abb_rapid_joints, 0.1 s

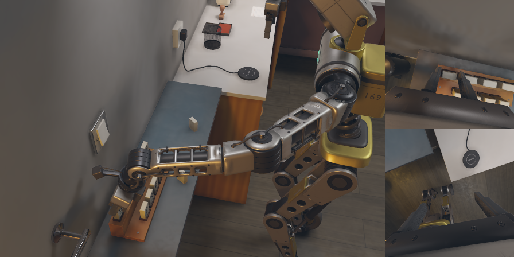R joints 123 61 -89 127 -59 104 -111, 300 -220 281, 0 0 -100, 0 -100 0, 110. L joints 94 62 -103 45 104 -60 -14, 561 590 114, 42 4 -91, 10 -100 0, 39. Torso joints 421. Camera 171 1117 983, 22 -70 -68, -95 -31 1
T_ROB_R: MoveAbsJ [122.5,61.2,-88.9,126.5,-59.2,103.7,-110.7], vmax, fine, tool0;
T_ROB_R: g_MoveTo 110.0;
T_ROB_L: MoveAbsJ [93.7,62.1,-103.4,45.2,104.2,-60.0,-13.8], vmax, fine, tool0;
T_ROB_L: g_MoveTo 39.2;
Set_torso [421.3];

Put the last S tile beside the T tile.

T_ROB_L: MoveAbsJ [99.8,67.1,-102.8,52.3,99.9,-65.0,-10.7], vmax, fine, tool0;
